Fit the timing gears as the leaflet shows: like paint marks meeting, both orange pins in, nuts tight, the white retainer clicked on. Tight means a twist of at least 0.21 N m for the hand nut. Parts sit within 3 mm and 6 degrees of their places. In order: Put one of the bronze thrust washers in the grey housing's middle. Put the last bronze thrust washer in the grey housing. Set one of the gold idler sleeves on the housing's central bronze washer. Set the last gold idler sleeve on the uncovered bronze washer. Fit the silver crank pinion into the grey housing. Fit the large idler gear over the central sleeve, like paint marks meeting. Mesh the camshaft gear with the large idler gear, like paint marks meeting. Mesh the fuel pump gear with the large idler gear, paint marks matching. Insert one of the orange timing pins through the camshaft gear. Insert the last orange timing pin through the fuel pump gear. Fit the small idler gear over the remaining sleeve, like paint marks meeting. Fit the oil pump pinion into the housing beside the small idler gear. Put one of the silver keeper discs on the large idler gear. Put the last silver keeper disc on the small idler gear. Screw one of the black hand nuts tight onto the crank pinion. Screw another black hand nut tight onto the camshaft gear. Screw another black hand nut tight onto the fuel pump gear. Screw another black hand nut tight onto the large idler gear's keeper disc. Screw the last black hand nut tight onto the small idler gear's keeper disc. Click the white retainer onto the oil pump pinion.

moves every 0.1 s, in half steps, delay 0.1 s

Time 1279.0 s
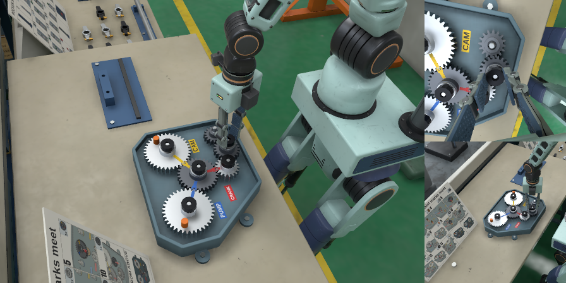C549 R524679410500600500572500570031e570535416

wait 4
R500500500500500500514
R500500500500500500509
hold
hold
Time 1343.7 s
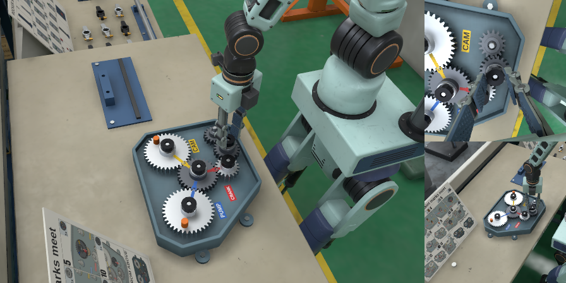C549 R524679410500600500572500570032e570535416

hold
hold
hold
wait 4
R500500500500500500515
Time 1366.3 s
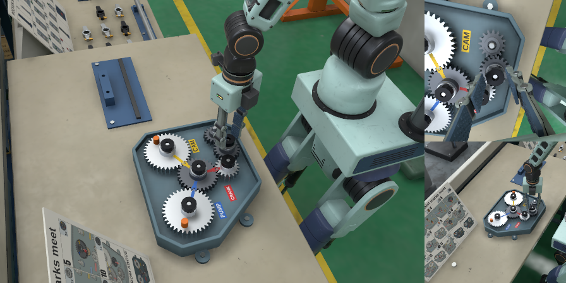C549 R524679410500600500572500570041e570535416

hold
hold
hold
hold
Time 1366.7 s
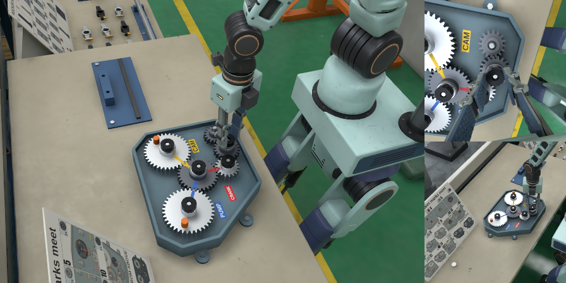C549 R524679410500600500572500570032e570535416

hold
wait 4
R500500500500500500515
R500500500500500500509
hold
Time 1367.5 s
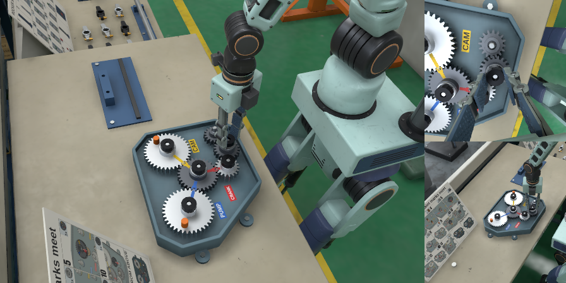C549 R524679410500600500572500570036e570535416

hold
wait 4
R500500500500500500478
hold
hold
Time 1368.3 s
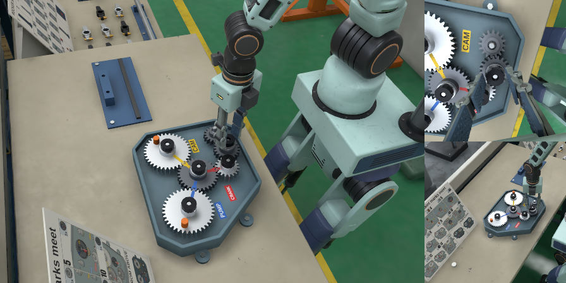C549 R524679410500600500572500570036e570535416

hold
hold
hold
hold
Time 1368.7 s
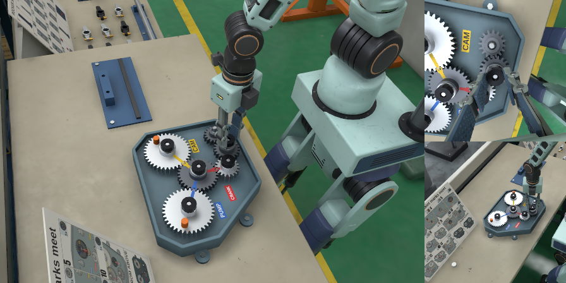C549 R524679410500600500572500570031e570535416

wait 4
R500500500500500500514
R500500500500500500509
hold
hold
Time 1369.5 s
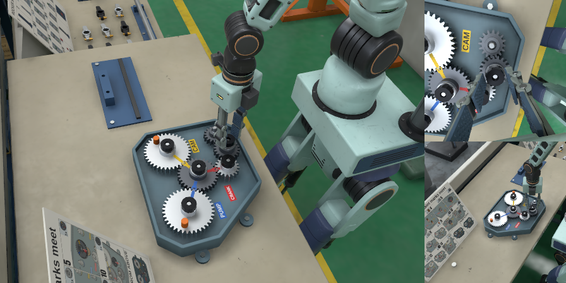C549 R524679410500600500572500570041e570535416

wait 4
R500500500500500500478
hold
hold
hold
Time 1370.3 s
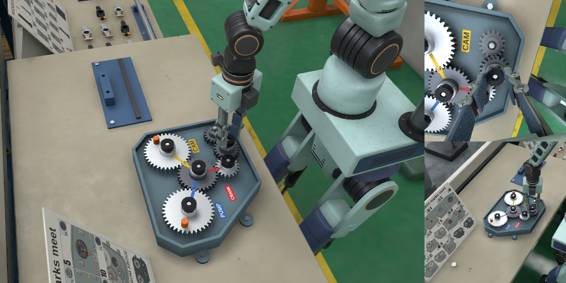C549 R524679410500600500572500570032e570535416

hold
hold
hold
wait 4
R500500500500500500514
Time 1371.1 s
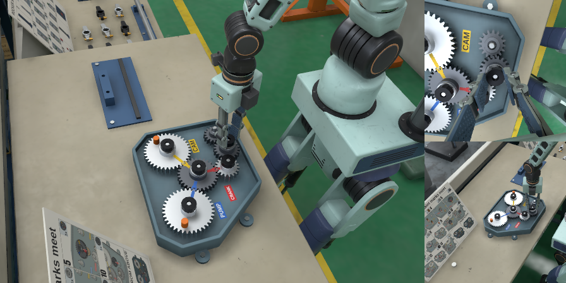C549 R524679410500600500572500570031e570535416

R500500500500500500509
hold
hold
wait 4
R500500500500500500478
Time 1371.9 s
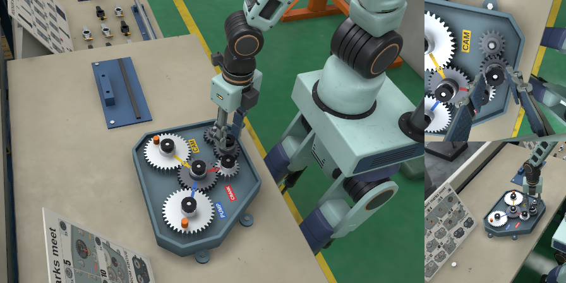C549 R524679410500600500572500570041e570535416

hold
hold
hold
hold
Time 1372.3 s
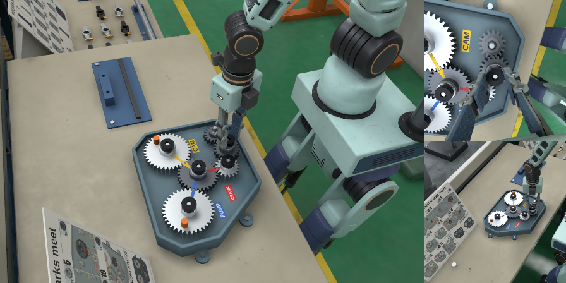C549 R524679410500600500572500570032e570535416

hold
hold
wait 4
R500500500500500500514
R500500500500500500509
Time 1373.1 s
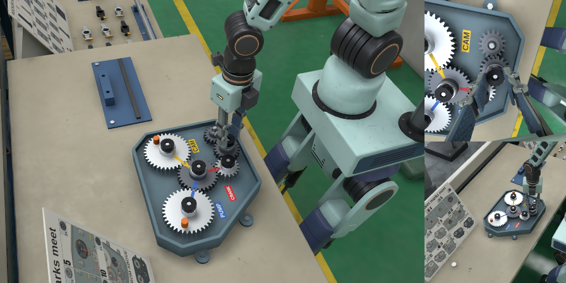C549 R524679410500600500572500570031e570535416

hold
hold
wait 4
R500500500500500500478
hold
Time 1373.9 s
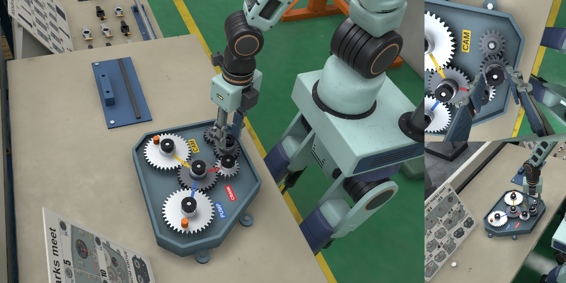C549 R524679410500600500572500570041e570535416

hold
hold
hold
hold
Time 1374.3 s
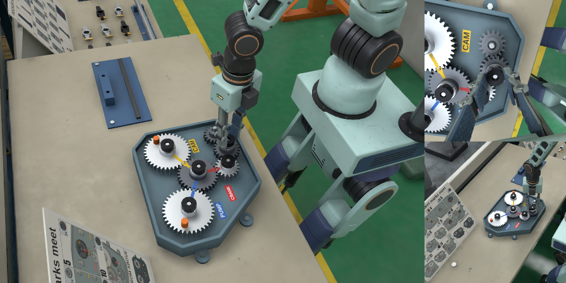C549 R524679410500600500572500570032e570535416

hold
hold
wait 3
R500500500500500500514
R500500500500500500509
